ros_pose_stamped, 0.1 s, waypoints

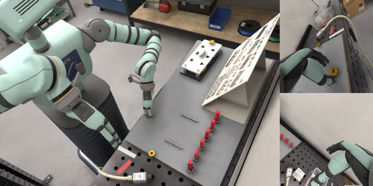R 525 -111 402, 0 0 -100, 100 0 0, 81, tips 13 -10 103, 18 89 104, 3 89 105. L 396 149 51, 0 0 -100, -64 77 0, 39, tips 12 -13 105, 18 -65 105, 3 -65 105. Base. Camera 823 -190 866, -51 38 -78, 75 64 -18
right_pose: {position: {x: 0.5251, y: -0.1109, z: 0.4019}, orientation: {x: 0.707, y: 0.707, z: -0.001, w: 0.001}}
right_gripper: {position: 0.0806}
right_thumb: {thumb_x: 0.0126, thumb_y: -0.0103, thumb_z: 0.1033}
right_index: {index_x: 0.0178, index_y: 0.0890, index_z: 0.1043}
right_middle: {middle_x: 0.0034, middle_y: 0.0895, middle_z: 0.1053}
left_pose: {position: {x: 0.3960, y: 0.1493, z: 0.0509}, orientation: {x: 0.342, y: -0.940, z: 0.000, w: 0.001}}
left_gripper: {position: 0.0393}
left_thumb: {thumb_x: 0.0124, thumb_y: -0.0133, thumb_z: 0.1045}
left_index: {index_x: 0.0176, index_y: -0.0653, index_z: 0.1054}
left_middle: {middle_x: 0.0032, middle_y: -0.0650, middle_z: 0.1051}
base: {forward: 0.0000, left: 0.0000, turn_left: 0.000}

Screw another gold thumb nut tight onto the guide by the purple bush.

right_pose: {position: {x: 0.5253, y: -0.1111, z: 0.4018}, orientation: {x: 0.707, y: 0.707, z: -0.001, w: 0.000}}
left_pose: {position: {x: 0.3963, y: 0.1487, z: 0.0344}, orientation: {x: 0.342, y: -0.940, z: 0.001, w: 0.000}}
left_gripper: {position: 0.0351}
left_thumb: {thumb_x: 0.0124, thumb_y: -0.0173, thumb_z: 0.1045}
left_index: {index_x: 0.0176, index_y: -0.0623, index_z: 0.1054}
left_middle: {middle_x: 0.0032, middle_y: -0.0620, middle_z: 0.1051}
